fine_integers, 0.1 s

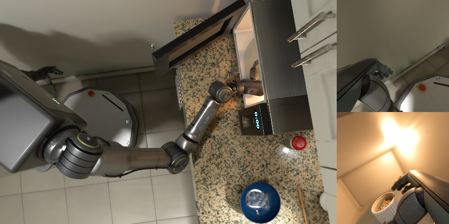R 758 -605 1013, 93 0 -36, 7 -98 20, 95, tips 18 0 148, 25 106 149, 5 120 149, -15 113 145, -33 109 129. L 125 292 489, -13 -47 -87, -76 -51 39, 114, tips 18 13 147, 25 -124 148, 5 -125 149, -15 -125 145, -33 -123 122. Camera 286 -434 2098, 6 5 -100, 61 -79 0
75774,-60451,101330,24796,2670,16958,9492,1816,27,14788,2491,10628,14942,462,11971,14932,-1520,11309,14480,-3269,10854,12877,12458,29218,48949,23643,-11625,1270,11420,1809,1263,14701,2510,-12434,14834,482,-12465,14913,-1494,-12534,14463,-3348,-12315,12227

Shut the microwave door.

72814,-55560,102086,24765,2799,17016,10958,1819,-642,14782,2489,11783,14930,465,12473,14931,-1518,11969,14477,-3269,11654,12577,12460,29238,48936,23633,-11622,1275,11420,1809,1263,14702,2510,-12434,14834,481,-12465,14913,-1494,-12534,14463,-3348,-12315,12228
